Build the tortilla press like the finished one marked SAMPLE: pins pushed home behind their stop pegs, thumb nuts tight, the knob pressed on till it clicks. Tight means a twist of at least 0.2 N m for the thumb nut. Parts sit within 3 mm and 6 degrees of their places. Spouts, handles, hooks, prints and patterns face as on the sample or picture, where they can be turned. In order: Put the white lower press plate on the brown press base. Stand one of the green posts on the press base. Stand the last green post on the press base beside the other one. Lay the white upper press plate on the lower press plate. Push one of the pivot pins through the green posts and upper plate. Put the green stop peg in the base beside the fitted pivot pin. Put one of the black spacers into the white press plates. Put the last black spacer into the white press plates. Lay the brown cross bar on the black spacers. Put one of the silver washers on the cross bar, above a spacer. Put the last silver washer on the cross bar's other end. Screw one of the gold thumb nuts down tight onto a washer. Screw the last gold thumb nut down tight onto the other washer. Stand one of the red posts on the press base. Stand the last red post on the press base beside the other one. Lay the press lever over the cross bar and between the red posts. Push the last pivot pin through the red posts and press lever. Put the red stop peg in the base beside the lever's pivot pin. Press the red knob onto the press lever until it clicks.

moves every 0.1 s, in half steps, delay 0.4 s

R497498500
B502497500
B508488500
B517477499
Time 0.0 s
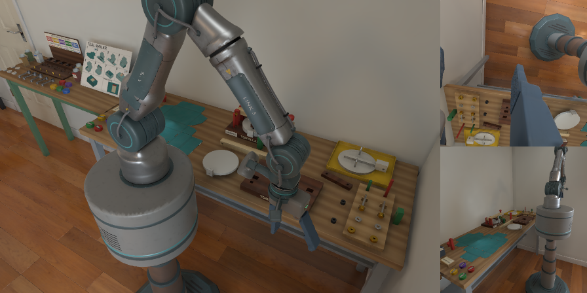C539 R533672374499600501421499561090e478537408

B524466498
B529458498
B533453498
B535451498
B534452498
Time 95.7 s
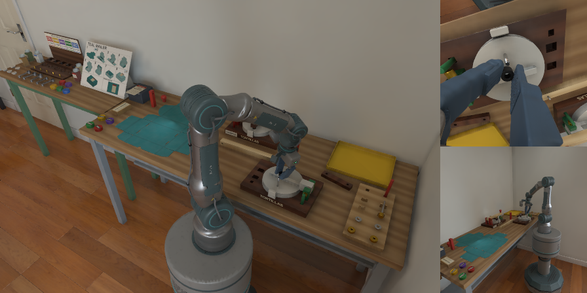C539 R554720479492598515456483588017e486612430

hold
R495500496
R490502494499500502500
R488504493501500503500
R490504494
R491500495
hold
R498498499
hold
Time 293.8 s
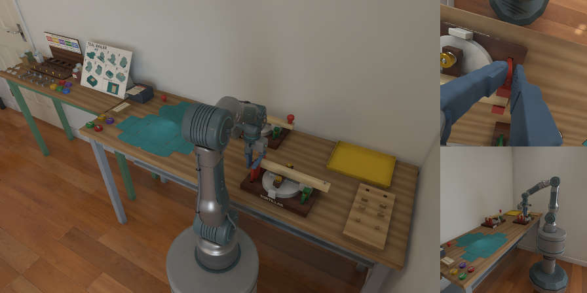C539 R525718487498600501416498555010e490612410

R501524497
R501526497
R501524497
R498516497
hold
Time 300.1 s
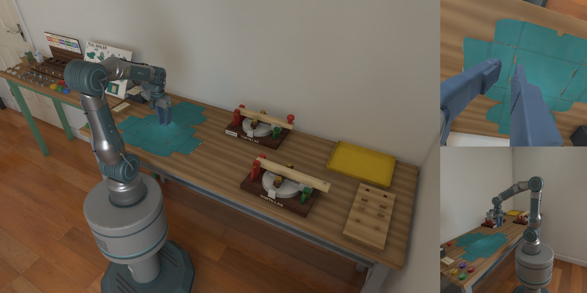C539 R424713562499600501416498554020e388612482

R484488556500482500500
R479496581500476500500
R473498595500470500500
R472498601500468500500
R471500601500468500500
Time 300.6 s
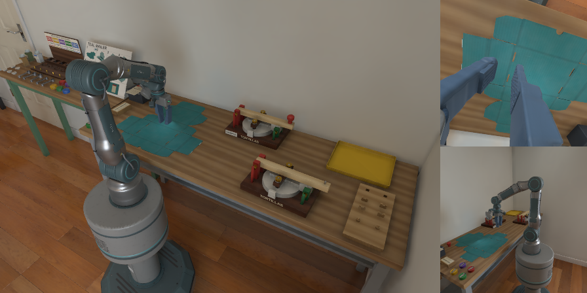C539 R423712565499600501414498551036e389612484

R472504601502468499500
R472508601502468501500
R474514600502468502500
R475522599502468500500
R475526597502470500500
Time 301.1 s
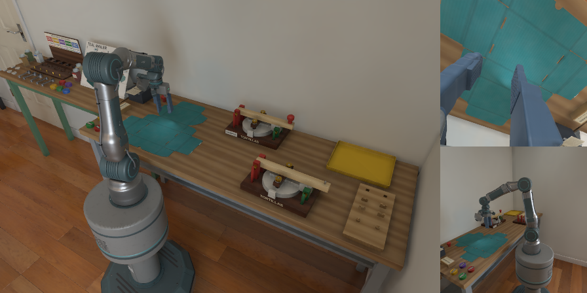C539 R416711591499600499404499526047e395613505

R475526597502470500500
R475528597502470500500
R476528596502470500500
R474528597502468500500
R474528597502468500500
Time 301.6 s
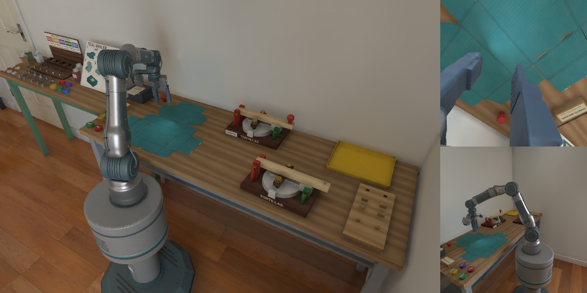C539 R409717618499600499400499497047e397621530

R476530597502470501500
R476528595502470501500
R476526594502470501500
R476520588502472501500
R480514583503474499500
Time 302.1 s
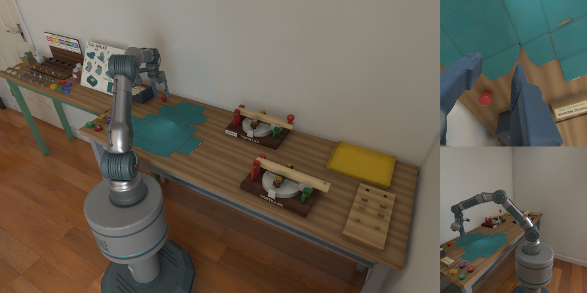C539 R401726648500600499406499465047e395641559

R487514560503480499500
R491522535502488501500
R497516515
R499506502503498500500
hold
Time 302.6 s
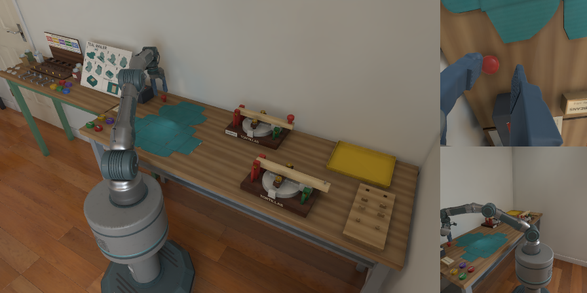C539 R395732671500600499418499443047e393664577

hold
hold
hold
R501496496
hold
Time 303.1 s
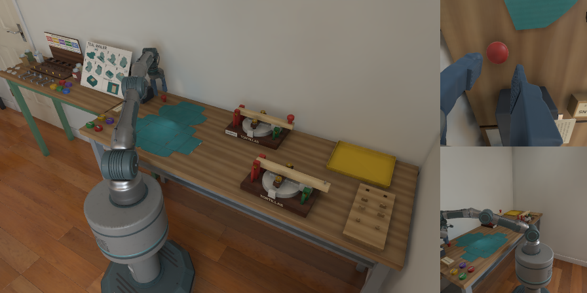C539 R394735676500600500421500438047e392673581

hold
R512488491
R523482487
R525490487
R520508490499500502500
R512510494
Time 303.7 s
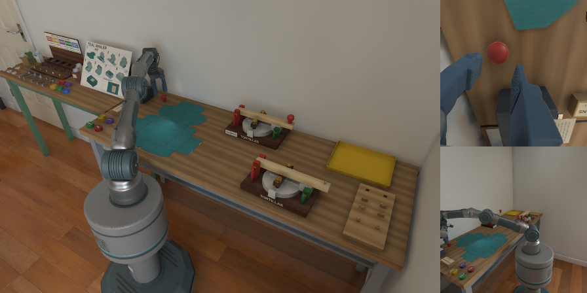C539 R395735676500600500421500438047e393672581

hold
hold
hold
hold
R500508497
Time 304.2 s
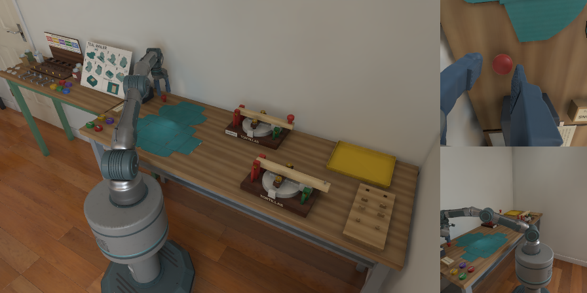C539 R399736675499600499421499439047e395671580

R500520497
R501528496
R501530496
R504524498
R504516501
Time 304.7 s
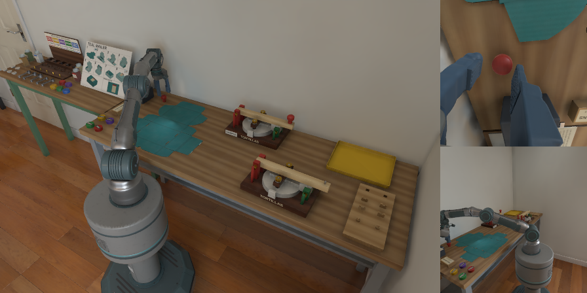C539 R399737675499600499421499439047e395671580

R503506500
hold
hold
R501496496501500498460
R501498496501500498460
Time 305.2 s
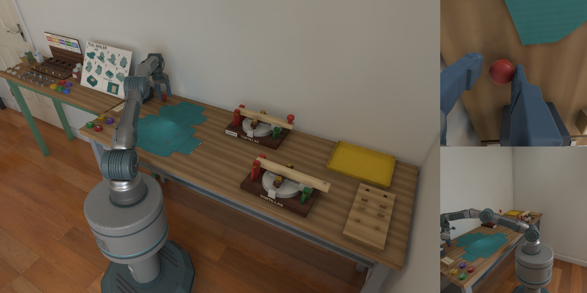C539 R400744675499600499421499439047e395673581

R499498494500500500460
R500496497500500500490
R500496497500500500490
R501498496502500501490
hold
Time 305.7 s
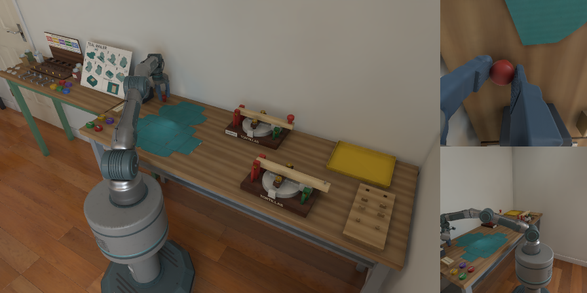C539 R400744675500600499421500439033e395672581

R501496496500500500500
hold
hold
hold
hold
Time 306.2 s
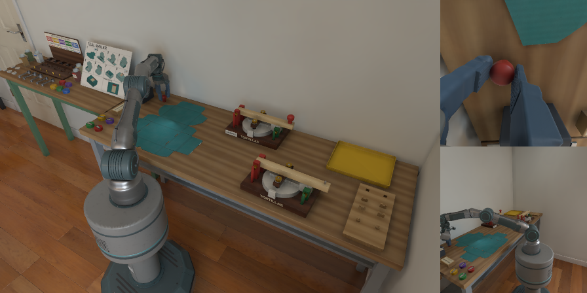C539 R400744675499600500421499439033e395671580

hold
R500486497
R500476497
R499470494
R499472494
R501482496
hold
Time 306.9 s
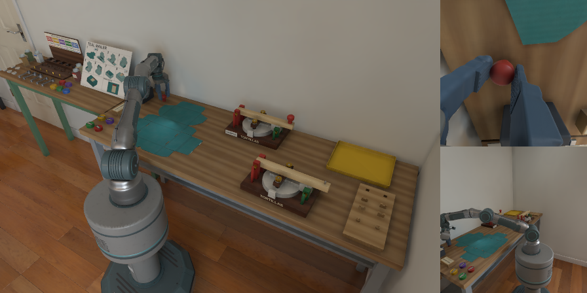C539 R400742675500600499421499439033e395672581

hold
hold
B500499500
B502491500
B505476500
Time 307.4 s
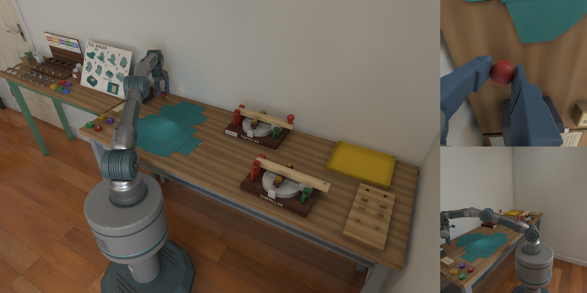C539 R400738675499600499421499439033e395672580

R505494494 B508461500
B510452500
B510451500
B509457500
B506468500
B503484500
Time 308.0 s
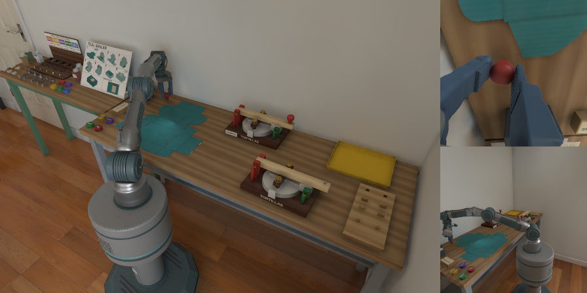C539 R408738671500600499421499439033e404671576

hold
hold
hold
hold
R506480489
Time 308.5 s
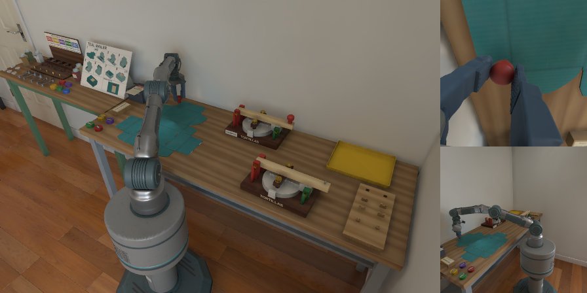C539 R426738661499600500421499438033e421672567

R513468480
R534468456
R553480432500502500500
R565484419
R567486415500502500500
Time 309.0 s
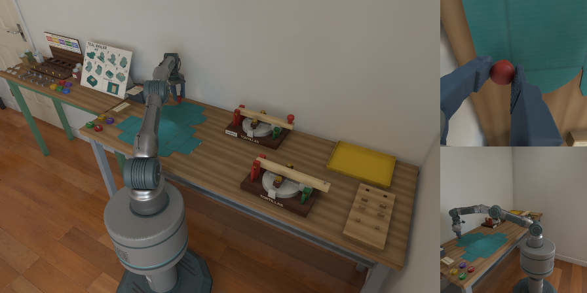C539 R426736661500600499421499439033e422668565

R568486414
R568484416498502499500
R568484416
R568484416498502499500
R568484416
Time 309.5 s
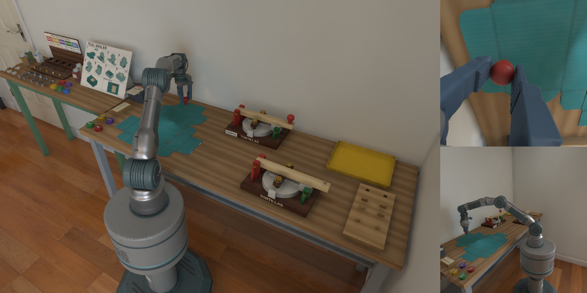C539 R441732642499600500420499440033e429645548

R567482415500502500500
R569484416500504500500
R570484415
R568484416498502499500
R567484415
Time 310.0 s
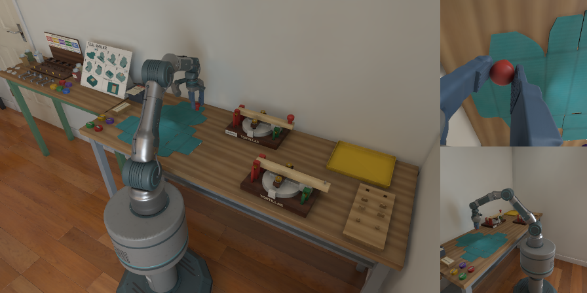C539 R458729622499600500419500441033e434634535

R569484416498502499500
R568484416
R568484416498502499500
R568484416
R568484418498504499500
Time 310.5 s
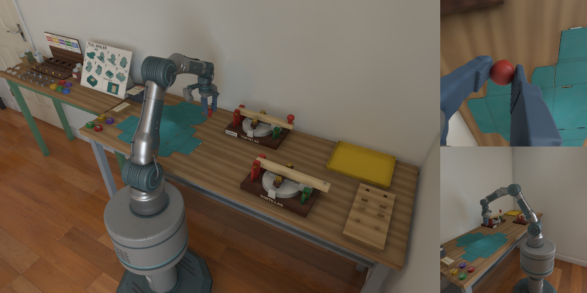C539 R479725598499600501418500443033e439624517

R568484418
R567486417498502499500
R568486415498502499500
R566484417
R566484416498502499500
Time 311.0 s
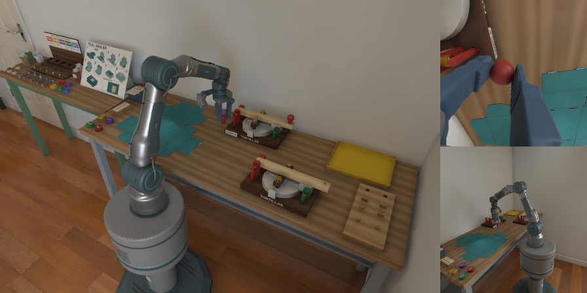C539 R496722578499600501417500445033e442621507

R568484417
R567484417498502499500
R567484417498504499500
R566484418
R566484419
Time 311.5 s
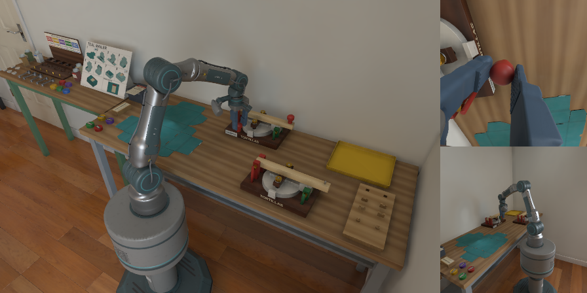C539 R516718553499600501416499446033e447619497

R566486418498502499500
R567486417
R566484418499502497500
R565484418
R565484418498504499500
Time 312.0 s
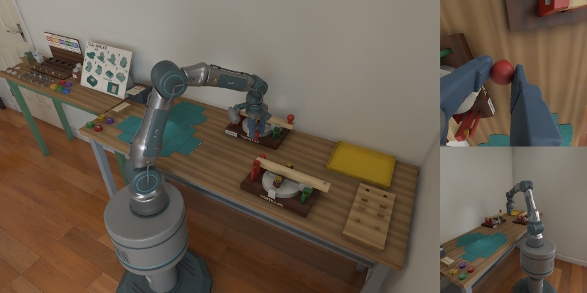C539 R535714531498600501415499448033e455621491

R565486418
R565484420
R564484419499502497500
R564484419
R565486417498502499500
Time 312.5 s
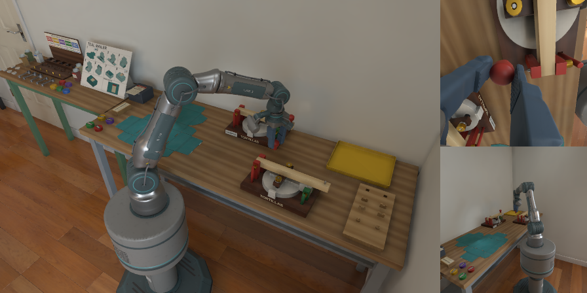C539 R552711510498600501414499450033e463624486

R565488417498502499500
R563492419499504497500
R565494419
R563496421498502499500
R558502426
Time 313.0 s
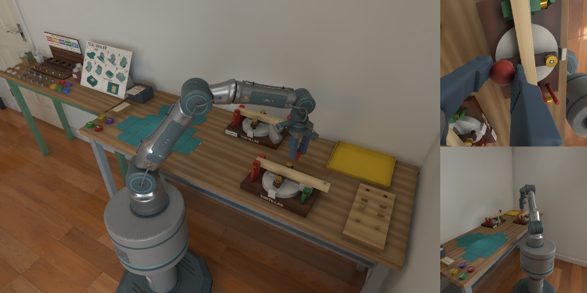C539 R572707486498600501413499451033e480635478

R538512450
R518520474
R505512491
R499502497
hold
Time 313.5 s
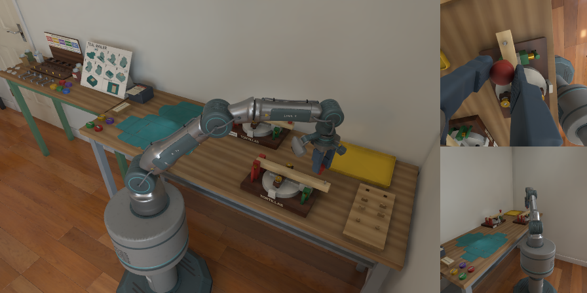C539 R589707467499600501412499453033e494648470

hold
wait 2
R494496503
hold
R495496502
hold
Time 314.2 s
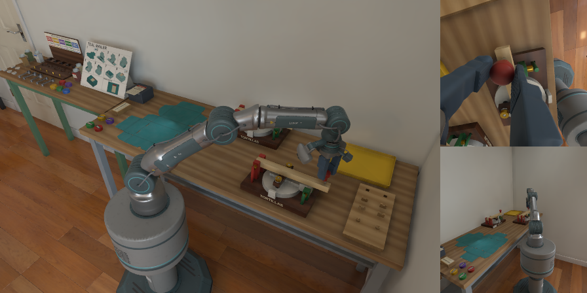C539 R592710463499600500412499453033e497652469

hold
R499498497
R505500496500502500500
R505502494
R504504493
R500506496
R498510499
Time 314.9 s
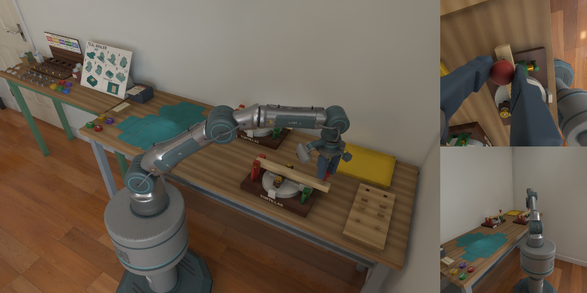C539 R591710463499600500412499453033e497652469

R497514501
R497514501
R496508500
hold
hold
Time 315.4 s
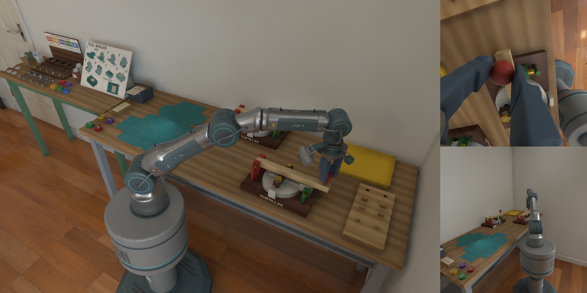C539 R593713462499600500411499454033e499654468

hold
R494498495
R491498491
hold
hold
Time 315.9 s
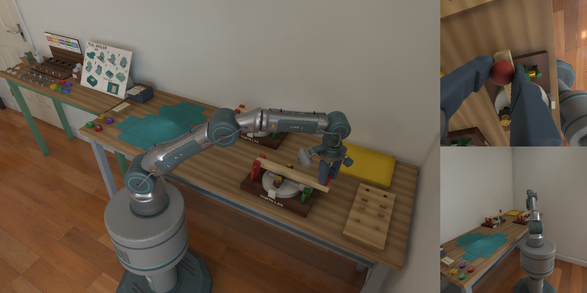C539 R593715462499600500411499454033e499654468

hold
R496498500500500500510
R496498500500500500503
hold
hold
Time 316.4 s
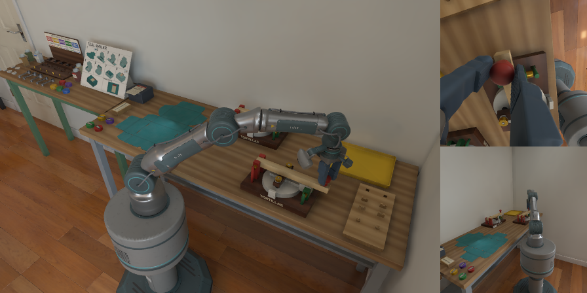C539 R592715461499600500411499454033e498653468

hold
hold
hold
R496496498501500498508
hold
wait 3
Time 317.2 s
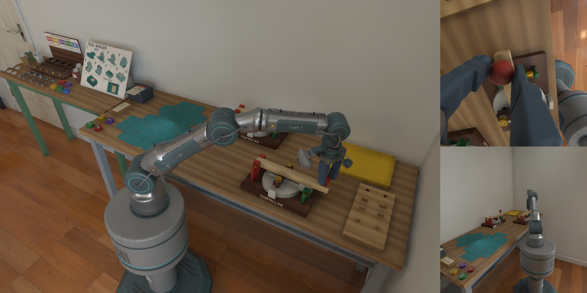C539 R592715461499600500411499454036e498653468

hold
R496488500
R496474500
R494462499
R494458499
R501466503
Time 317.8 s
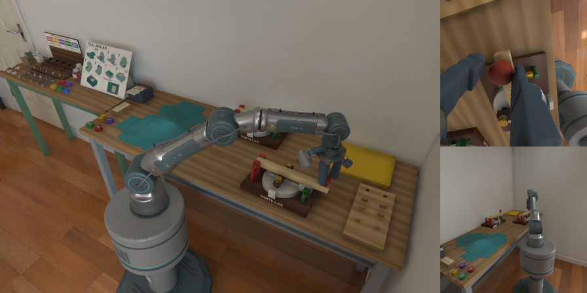C539 R592715461499600501411500454044e497652468

R513484509
R522500514
R522502514
R513504509
R502508505
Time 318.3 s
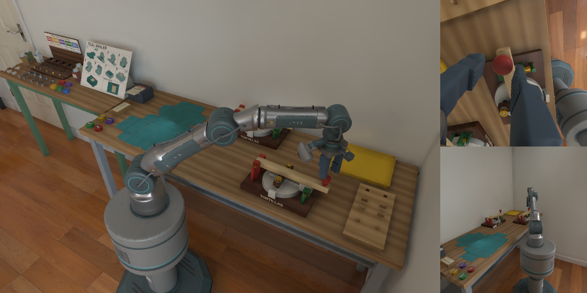C539 R592707461500600501411500454044e498653468

R495510502
R496512500
R496514500
R496520500
R497524501
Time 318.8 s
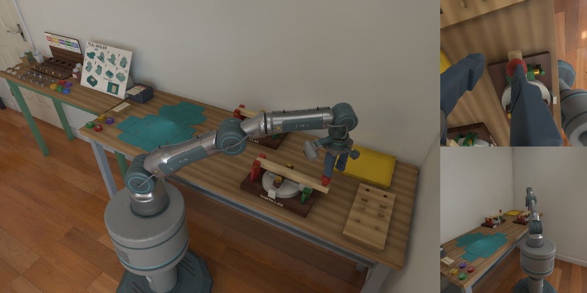C539 R597709464499600501411500453044e504663469

R497530501
R497532501
hold
hold
R497522501
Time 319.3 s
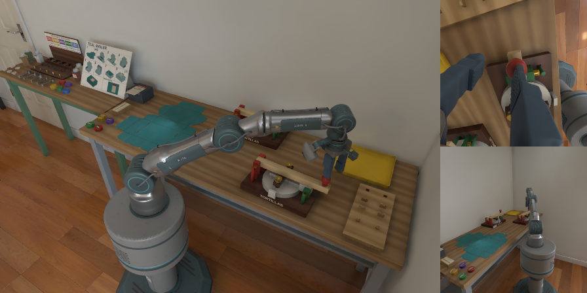C539 R597709464501600500411501454044e504661469

R497512501
R497504501
R497496501
R496494500
hold
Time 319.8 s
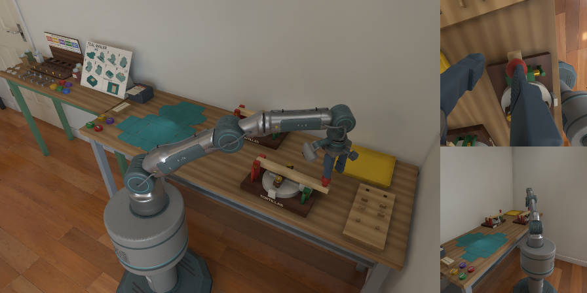C539 R597709464500600500411501454044e504662469

hold
hold
R496482500
R497468501500500500526
R495464502e534574500
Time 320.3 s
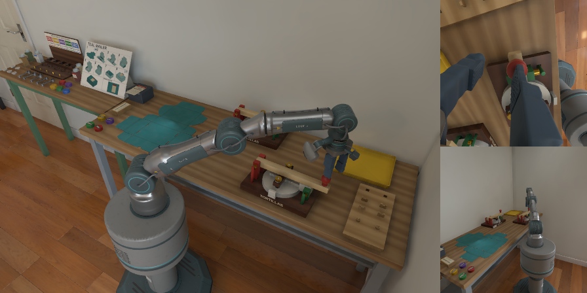C539 R597709464499600501411500453044e505663469

R491478500e521550499
hold
hold
hold
hold
